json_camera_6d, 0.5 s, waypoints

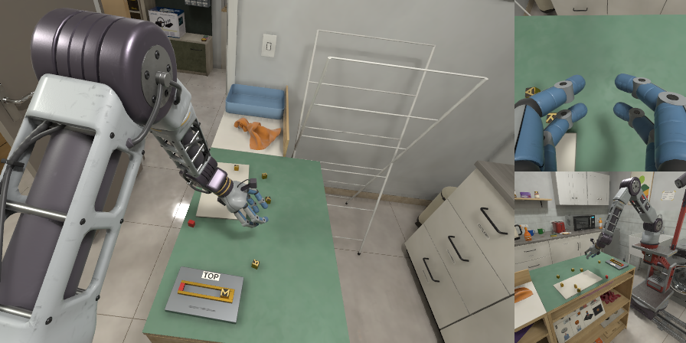R 8 134 767, 64 56 53, -2 70 -71, 32, tips 18 -24 146, 18 24 146, -18 23 146, -18 -24 146. Base. Camera 730, 10 -73 -68
{"arm": {"position": [0.008, 0.134, 0.767], "rotation": [0.771, -0.444, -0.457, -0.019, 0.701, -0.713], "gripper": 0.032, "thumb": [0.018, -0.024, 0.146], "index": [0.018, 0.024, 0.146], "middle": [-0.018, 0.023, 0.146], "ring": [-0.018, -0.024, 0.146]}, "base": [0.000, 0.000, 0.000]}

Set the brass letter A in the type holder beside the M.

{"arm": {"position": [0.056, 0.070, 0.906], "rotation": [0.768, -0.515, -0.379, 0.105, 0.686, -0.720], "gripper": 0.032, "thumb": [0.018, -0.023, 0.146], "index": [0.018, 0.024, 0.146], "middle": [-0.018, 0.023, 0.146], "ring": [-0.018, -0.024, 0.146]}, "base": [0.000, 0.000, 0.000]}
